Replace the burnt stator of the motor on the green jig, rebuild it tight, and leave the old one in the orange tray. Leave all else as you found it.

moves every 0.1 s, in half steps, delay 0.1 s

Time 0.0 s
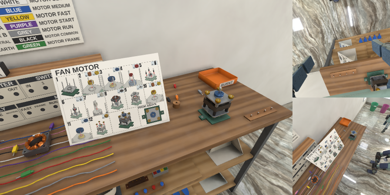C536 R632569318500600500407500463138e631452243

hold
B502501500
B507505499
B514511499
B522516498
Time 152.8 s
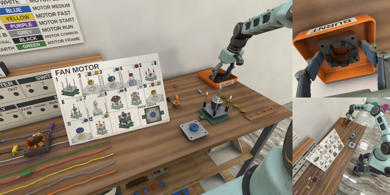C536 R602613449491597524406500465095e599517350

R499454498
R496432493
R489424483500498500509e506448477
R473418463
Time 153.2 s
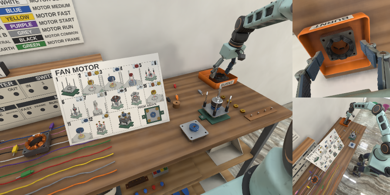C536 R602605448491597524406500465095e599511348

R457420435
R441430416
R435446411
R429458405
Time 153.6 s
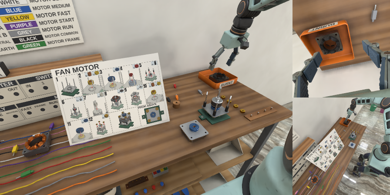C536 R591587433492596525406501465104e598485332

R426464405
R424470404497498502500e473430434
R422476405e469440436
R422482408
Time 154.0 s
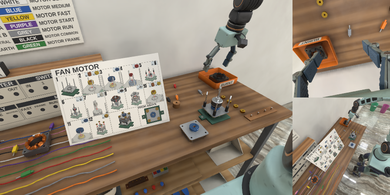C536 R577579415491596525407501464104e593472320

R418484410
R411486410498498501500
R410490416
R408496420
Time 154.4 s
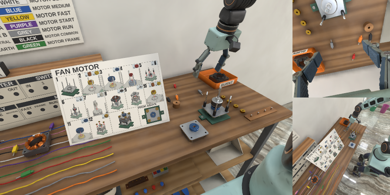C536 R559576395491596525407501464104e581459307

R403500423
R398502427
R394504429498498501500e454486471
R396508435
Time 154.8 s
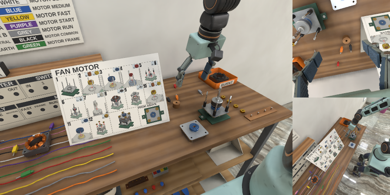C536 R538575378491596525407501464104e567453296

R394510439
R389510442
R389512447498498501500
R391512448
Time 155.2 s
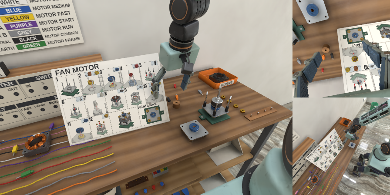C536 R512577363491597525407501463104e557452294

R387510450499498503500
R384510450
R384510453
R383510455e452524554
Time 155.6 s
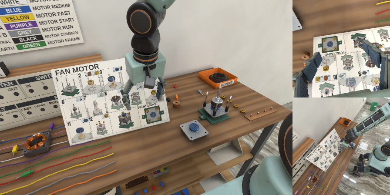C536 R490579353491596525407501462104e551453299

R383510455498498501500
R384510457
R382512457
R384512460
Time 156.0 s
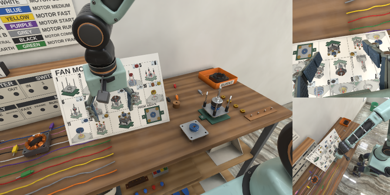C536 R461582343491597524408501462104e533462312

R383512463
R379514463e416550522
R383514465501498502500e417556517
R383516470e416560508
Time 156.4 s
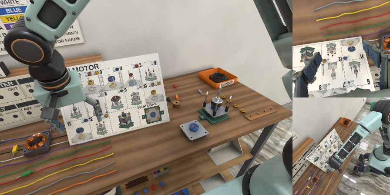C536 R439585335491597524408501462104e519470316

R380520472
R379526478501498504500
R383532484
R393538499
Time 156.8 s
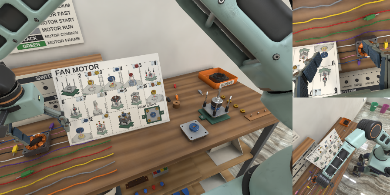C536 R410590329491597524408501461104e494489315

R409546511501498502500
R435548525
R459544532
R481532532501498504500
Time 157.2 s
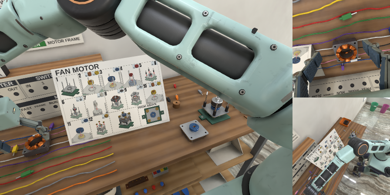C536 R394599330491597523408501460104e483504313

R492520524
R497510514
R501504504501498502500
R501500502
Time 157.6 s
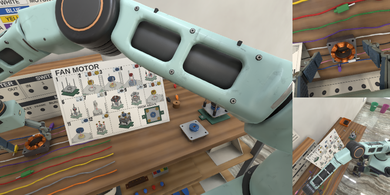C536 R391604335490597524409500459104e481509314

hold
hold
hold
R489502519500508500500
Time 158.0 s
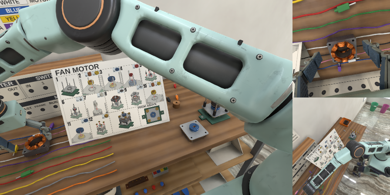C536 R391604335489597524409500459104e482509314

R481508537500514500500
R483530533500512500500
R491546516500506500500e487548502
R496544505
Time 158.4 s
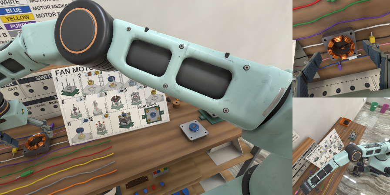C536 R388608341491597524406500466104e478516313

R499534503501500502464
R500518500
hold
hold
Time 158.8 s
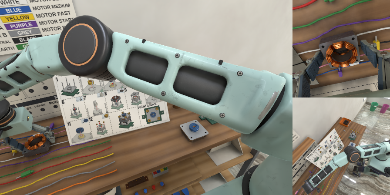C536 R388614342491597525406500466091e477521314

hold
hold
hold
hold
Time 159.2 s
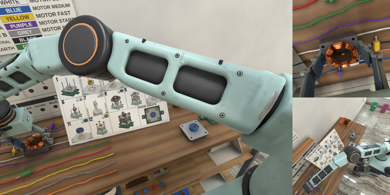C536 R388614342491597525406500466079e477521314

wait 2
R500474500
R502448496
R518414483
R540398466
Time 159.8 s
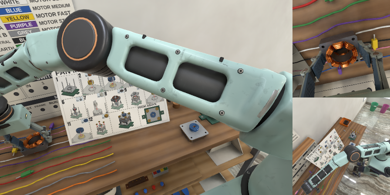C536 R388610341491597525406500466079e478518314

R564400455
R586414452e569384509
R601436461e577398511
R613444475
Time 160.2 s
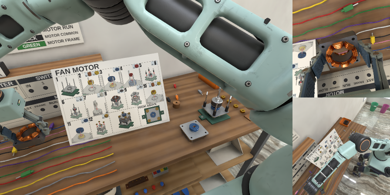C536 R400591333490596525406499466079e490494315

R620454492
R621460505
R625468517
R623470526e593440488
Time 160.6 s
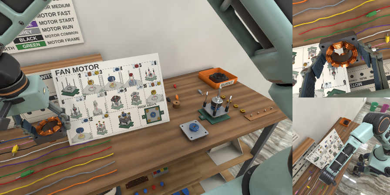C536 R425581330490596525406499466079e511474315

R620474532
R618478536
R621480537
R622482538
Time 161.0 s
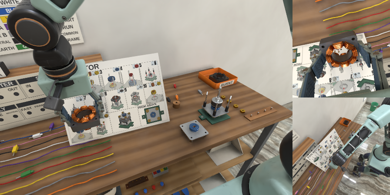C536 R451576337490596524406499466079e531461310

R618484539
R616484540
R619484541501500497500
R619486541
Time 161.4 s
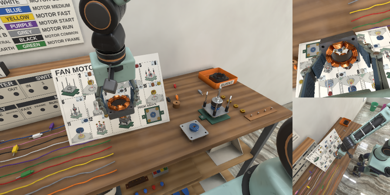C536 R478573345490596524406499466079e547453296

R620488542
R620488542
R620488542
R616488540
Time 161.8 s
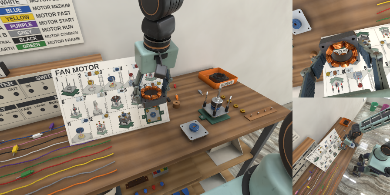C536 R504572354490597524406499466079e551450281

R619488541
R616488540
R618490539
R617492542
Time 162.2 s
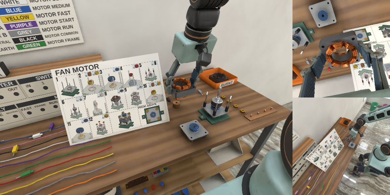C536 R529570363490597524406499466079e553450278

R618494543
R617496542
R609504540
R593514534e545508545
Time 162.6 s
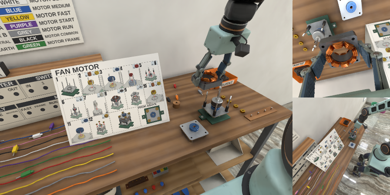C536 R555569372490597524406499466079e558450284

R566530523e545510542
R538542513e536512539
R512548504e526514535
R500546500e518514531
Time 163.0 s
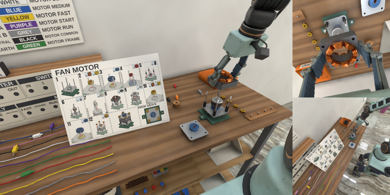C536 R571576378491597524406499466079e567452294

R499536498
R498526497
R498512497
hold
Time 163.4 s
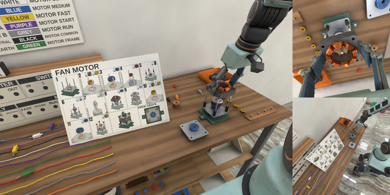C536 R571586378491597524406500466079e571455300

hold
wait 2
R500498500
R500500500
R500502500
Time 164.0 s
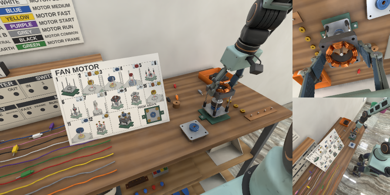C536 R571586378491597524406500466079e571455300

R500504500
R500504500
R502504499
hold
